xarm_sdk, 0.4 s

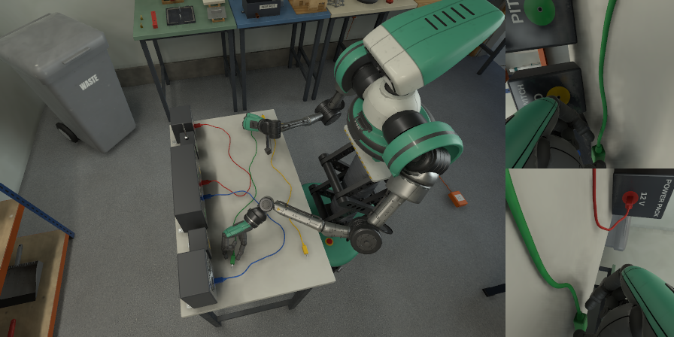R 431 -323 837, -24 -76 -60, 95 -31 1, 14, tips 15 27 125, 15 69 125, 6 43 74, -10 40 66, -21 39 59. L 630 276 835, 25 78 -58, -95 31 1, 13, tips 15 -27 125, 15 -68 125, 6 -44 74, -10 -40 66, -21 -39 59. Base. Camera 620 569 1801, -12 -55 -83, -98 21 0
right.set_servo_cartesian([430.8, -323.4, 837.3, 178.6, 52.9, 71.1])
right.set_gripper_position(128)
right.move_thumb(15.2, 26.7, 124.6)
right.move_index(15.2, 69.1, 125.3)
right.move_middle(6.0, 43.1, 74.1)
right.move_ring(-9.9, 40.3, 66.1)
right.move_little(-21.2, 38.8, 59.4)
left.set_servo_cartesian([629.9, 275.9, 835.2, 179.2, 54.8, -108.7])
left.set_gripper_position(119)
left.move_thumb(15.3, -27.5, 124.7)
left.move_index(15.1, -68.4, 125.4)
left.move_middle(6.1, -43.6, 73.7)
left.move_ring(-10.0, -40.0, 65.9)
left.move_little(-21.1, -38.8, 59.4)
base.move(0.0, 0.0, 0.0)

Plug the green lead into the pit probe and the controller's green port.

right.set_servo_cartesian([429.6, -326.2, 833.0, 178.5, 52.9, 71.1])
right.set_gripper_position(39)
right.move_thumb(15.3, 32.8, 124.6)
right.move_index(15.3, 61.3, 125.4)
right.move_middle(5.9, 43.5, 73.9)
right.move_ring(-10.0, 40.4, 66.3)
right.move_little(-21.0, 39.5, 58.6)
left.set_servo_cartesian([631.0, 279.2, 831.6, 179.3, 54.8, -108.7])
left.set_gripper_position(22)
left.move_thumb(15.3, -35.7, 124.8)
left.move_index(16.2, -60.7, 125.5)
left.move_middle(5.9, -43.1, 73.1)
left.move_ring(-10.1, -40.1, 65.8)
left.move_little(-20.9, -39.5, 58.6)
base.move(-0.1, 0.0, 0.0)
